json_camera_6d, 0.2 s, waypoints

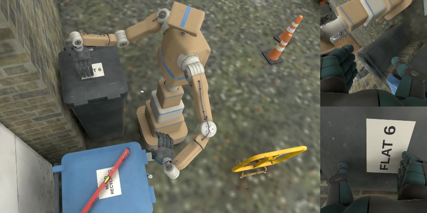R -580 -318 1703, -11 48 87, 32 85 -42, 156, tips 0 -96 181, 43 93 184, 14 93 184, -14 93 184, -43 93 184. L -16 253 1530, -32 -48 82, -46 83 31, 114, tips 0 71 180, 43 -69 183, 14 -69 183, -14 -69 183, -43 -69 183. Camera 2499, 11 -48 -87
{"right": {"position": [-0.580, -0.318, 1.703], "rotation": [0.941, -0.236, 0.244, 0.322, 0.846, -0.425], "gripper": 0.156, "thumb": [0.000, -0.096, 0.181], "index": [0.043, 0.093, 0.184], "middle": [0.014, 0.093, 0.184], "ring": [-0.014, 0.093, 0.184], "little": [-0.043, 0.093, 0.184]}, "left": {"position": [-0.016, 0.253, 1.530], "rotation": [0.827, 0.283, 0.486, -0.464, 0.832, 0.305], "gripper": 0.114, "thumb": [0.000, 0.071, 0.180], "index": [0.043, -0.069, 0.183], "middle": [0.014, -0.069, 0.183], "ring": [-0.014, -0.069, 0.183], "little": [-0.043, -0.069, 0.183]}}

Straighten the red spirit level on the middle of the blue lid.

{"right": {"position": [-0.581, -0.318, 1.703], "rotation": [0.941, -0.235, 0.244, 0.322, 0.846, -0.426], "gripper": 0.156, "thumb": [0.000, -0.096, 0.181], "index": [0.043, 0.093, 0.184], "middle": [0.014, 0.093, 0.184], "ring": [-0.014, 0.093, 0.184], "little": [-0.043, 0.093, 0.184]}, "left": {"position": [-0.024, 0.264, 1.528], "rotation": [0.815, 0.097, 0.572, -0.360, 0.857, 0.368], "gripper": 0.114, "thumb": [0.000, 0.071, 0.180], "index": [0.043, -0.068, 0.183], "middle": [0.014, -0.068, 0.183], "ring": [-0.014, -0.068, 0.183], "little": [-0.043, -0.068, 0.183]}}
